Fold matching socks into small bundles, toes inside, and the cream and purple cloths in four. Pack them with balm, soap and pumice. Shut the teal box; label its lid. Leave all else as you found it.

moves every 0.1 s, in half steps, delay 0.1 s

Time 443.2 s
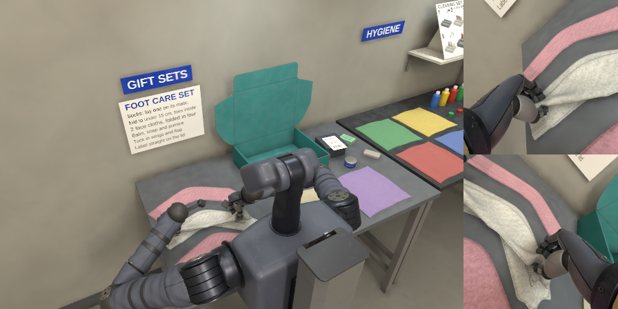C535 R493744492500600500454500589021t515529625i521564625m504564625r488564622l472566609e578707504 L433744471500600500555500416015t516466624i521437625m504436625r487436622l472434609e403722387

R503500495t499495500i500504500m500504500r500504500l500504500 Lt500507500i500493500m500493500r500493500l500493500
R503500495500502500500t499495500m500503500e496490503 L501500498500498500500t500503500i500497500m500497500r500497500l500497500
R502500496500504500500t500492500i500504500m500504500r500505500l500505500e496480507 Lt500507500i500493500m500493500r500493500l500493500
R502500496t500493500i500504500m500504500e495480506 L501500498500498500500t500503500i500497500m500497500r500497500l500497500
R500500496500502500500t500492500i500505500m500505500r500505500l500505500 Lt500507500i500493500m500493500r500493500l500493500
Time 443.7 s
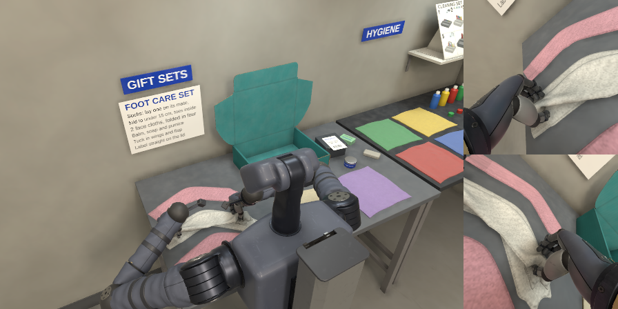C535 R494745491500600500456500590031t515524624i521569625m504570625r488570622l472572609e577704505 L434744471500600500556500417033t515477624i521429625m504429625r487429622l473427609e404723388

R500500496t500496500i500504500m500504500r500504500l500504500 L501500498500498500500t500503500i500497500m500497500r500497500l500497500
R503500495500502500500t500495500i500505500m500505500r500505500l500505500 Lt500507500i500493500m500493500r500493500l500493500
R503500495500502500500i500504500m500504500r500504500l500504500e496490503 L501500498500498500500t500503500i500497500m500497500r500497500l500497500
R502500496500502500500t500495500i500505500m500504500r500504500l500504500e496482505 L501500498t500507500i500493500m500493500r500493500l500493500
R502500496500502500500m500503500e496484505 L501500498500498500500
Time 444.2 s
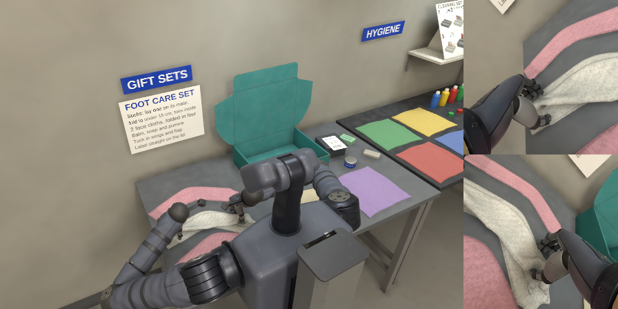C535 R494745489500600500458500591048t515515624i521577625m504578625r488578622l472580610e576703505 L434744471500600500558500418050t515486624i521420626m504420625r487420622l472418610e404723388

R501500498500502500500t500498500e496490503
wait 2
Rt500501500
hold
R499494502 L499494502500502500500
R498484508 L497486505
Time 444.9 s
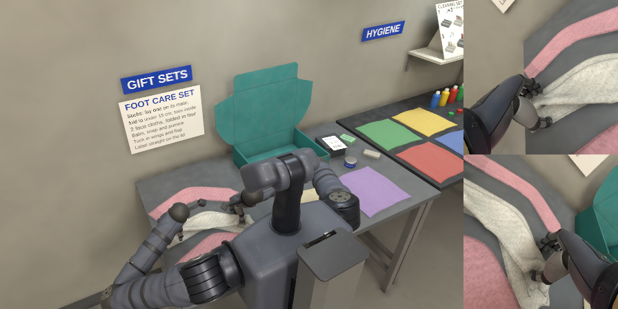C535 R495745489500600500460500591053t515513624i521580625m504580625r487580622l472582610e575700506 L434744470500600500559500419060t515490624i521416626m504416625r487415622l472413609e404723388

R497476514 L494478508500504500500
R497470516 L493472510500506500500
R496468518 L494470513500506500500
R497468521 L494470513500506500500
R497468519 L494470513502506501500
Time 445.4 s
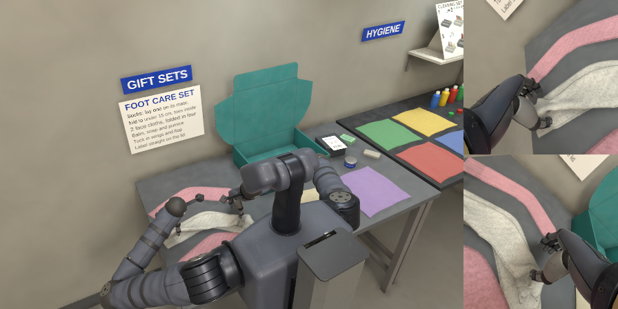C535 R494738493500600500459500591053t515513624i521580625m504580625r487580622l472582610e576696507 L432738473500600499555499417060t515490624i521416626m504415625r487415622l472413609e403720390

R496466518 L495470511500508500500
R496466518499500502500 L493470510500506500500e492480512
R497470519 L493472510500506500500
R497476514 L496478509500506500500
R497482510 L496484507
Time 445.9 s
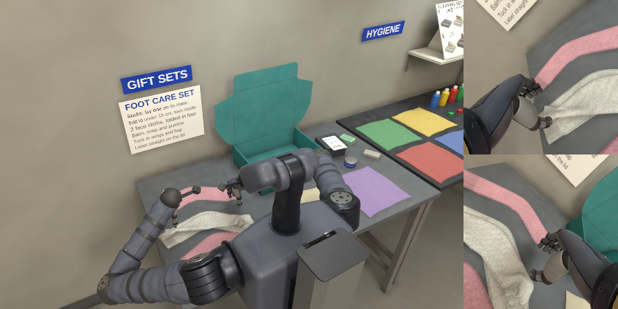C535 R493729498500600500459500591053t515513624i521580625m504580625r487580622l472582610e577691508 L430730476500600500550500413060t515490624i521416626m504415625r487415622l472413609e401716394

R499490506 L498492504
L500496500
hold
hold
R504500495500496500500t500496500i500504500m500504500r500505500l500504500 L490494497500502500500
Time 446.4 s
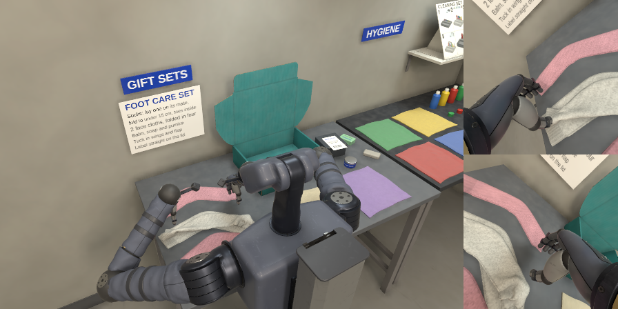C535 R493727499500600500459500591053t515513624i521580625m504580625r487580622l472582610e577690508 L430728477500600500549500413060t515490624i521416626m504415625r487415622l472413609e401715395

R511500492500490500500 L478488494
R517500488500484500500t500497500 L465482490500502500500
R523500485500480500500 L455476487502504501500
R527498482500476500500 L446472483
R528498480500472500500 L441472480500504500500
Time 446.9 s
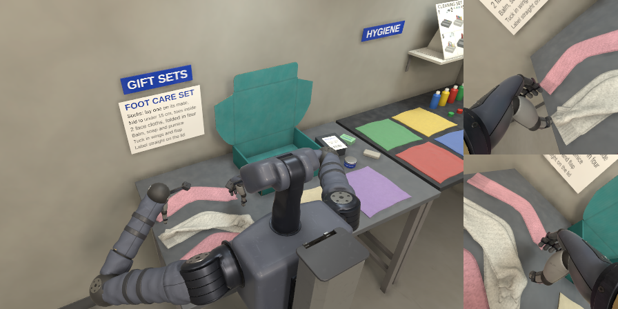C535 R497727496500600500447500585060t515510624i522584625m504584625r487585622l472586610e583689507 L421723474500600500546501411060t515490624i521416626m504415625r487415622l472413609e398712390

R527500477500472500500 L437474478500506500500
R525500477500472500500 L437476478500506500500
R523500476500472500500 L438482476500506500500
R521500475500472500500 L437488474
R519500476500472500500 L438494472500498500500
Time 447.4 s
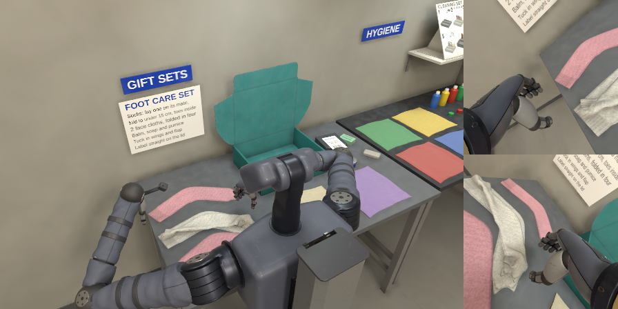C535 R504727490500600500426499568060t515510624i522584625m504584625r487585622l472586610e596689505 L404717468500600500542500409060t515490624i521416626m504415625r487415622l472413609e394706378

R517502475500472500500 L438498472500494500500
R517510475500472500500 L439500470500492500500
R517516475499472502500 L438500467500490500500
R516522472501472503500 L438500467500488500500
R515528474501472503500 L441500467500488500500
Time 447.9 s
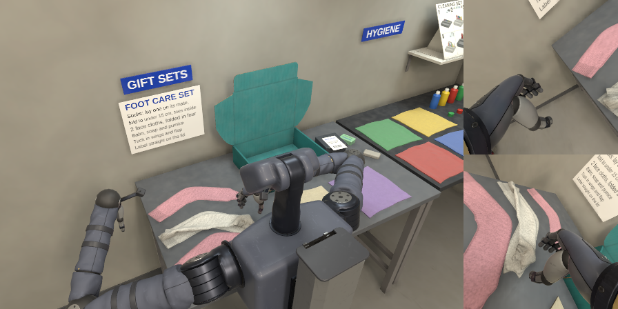C535 R508729484499600501412499547060t515510624i522584625m504584625r487585622l472586610e606689501 L388717461500600500547500412060t515490624i521416626m504415625r487415622l472413609e393701365

R511528477501474503500 L446500469500490500500
R509528482499478502500 L454500471500490500500
R507522486500484500500 L464498478500492500500
R506514492500490500500 L474500485499496502500
R502508496499494502500 L488500492499498502500
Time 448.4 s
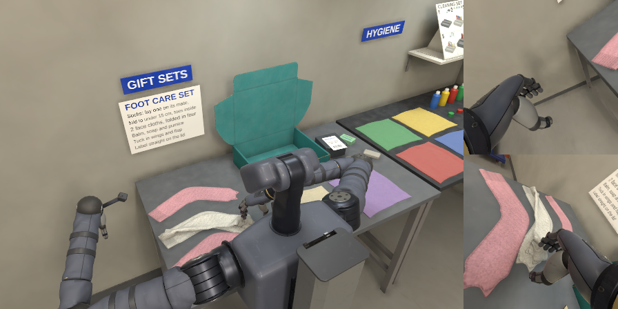C535 R511736478497600501403497526060t515510624i522584625m504584625r487585622l472586610e612692497 L374717452500600500555500417060t515490624i521416626m504415625r487415622l472413609e394696356

hold
hold
hold
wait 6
R502500501 B499500501
R502500505 L499500497 B498500504
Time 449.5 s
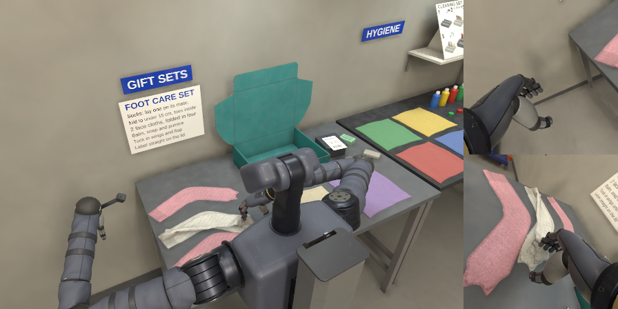C535 R511737477497600501403497524060t515510624i522584625m504584625r487585622l472586610e613692497 L373717451500600500556500417060t515490624i521416626m504415625r487415622l472413609e394695356

R502500510500502500500 L495500491500498500500 B495500508
R499498515 L493498483 B492500512
R500498518500504500500 L494498479502496501500 B490500515
R501498521500504500500 L494498481 B489500517
R504500524500504500500 L496500485500498500500 B488500519
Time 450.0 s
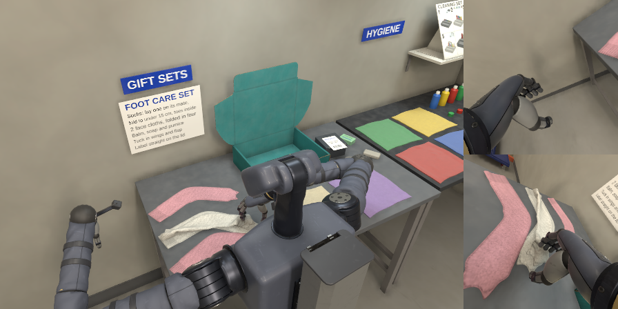C535 R510737477497600501403497523060t515510624i522584625m504584625r487585622l472586610e612692496 L371716440499600500560501420060t515490624i521416626m504415625r487415622l472413609e397693345

R507500528500506500500 L496500489 B487500521
R509500527500508500500 L497500492500498500500 B486500521
R511500528500508500500 L498500495 B486500520
R512500526500506500500 B488500519
R513500524500506500500 L502500505e498498504 B490500517
